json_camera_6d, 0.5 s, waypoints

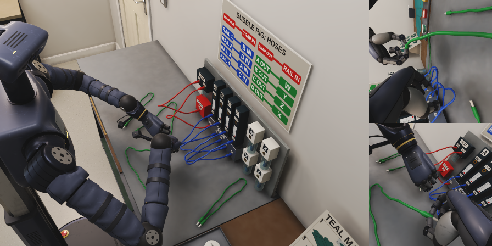R -81 126 1300, -14 66 73, 36 -66 66, 0, tips 19 36 106, 19 56 108, 6 45 63, -10 43 56, -22 42 51. L -74 53 1423, 68 28 68, -38 -65 65, 12, tips 15 -28 124, 15 -66 125, 7 -44 74, -10 -40 66, -22 -39 59. Base. Camera 1157, 0 -71 -71
{"right": {"position": [-0.081, 0.126, 1.300], "rotation": [-0.923, -0.356, 0.144, 0.357, -0.657, 0.664], "gripper": 0.000, "thumb": [0.019, 0.036, 0.106], "index": [0.019, 0.056, 0.108], "middle": [0.006, 0.045, 0.063], "ring": [-0.010, 0.043, 0.056], "little": [-0.022, 0.042, 0.051]}, "left": {"position": [-0.074, 0.053, 1.423], "rotation": [-0.630, 0.701, 0.333, -0.382, -0.654, 0.653], "gripper": 0.012, "thumb": [0.015, -0.028, 0.124], "index": [0.015, -0.066, 0.125], "middle": [0.007, -0.044, 0.074], "ring": [-0.010, -0.040, 0.066], "little": [-0.022, -0.039, 0.059]}, "base": [0.000, 0.000, 0.000]}

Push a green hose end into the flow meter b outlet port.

{"right": {"position": [-0.037, 0.150, 1.279], "rotation": [-0.988, -0.124, -0.094, 0.021, -0.707, 0.707], "gripper": 0.000, "thumb": [0.021, 0.051, 0.097], "index": [0.022, 0.042, 0.099], "middle": [0.006, 0.045, 0.063], "ring": [-0.010, 0.043, 0.056], "little": [-0.021, 0.041, 0.051]}, "left": {"position": [-0.064, 0.132, 1.350], "rotation": [-0.646, 0.671, 0.364, -0.321, -0.672, 0.668], "gripper": 0.012, "thumb": [0.015, -0.028, 0.124], "index": [0.015, -0.066, 0.125], "middle": [0.007, -0.044, 0.073], "ring": [-0.010, -0.040, 0.066], "little": [-0.021, -0.039, 0.059]}, "base": [0.000, 0.000, 0.000]}
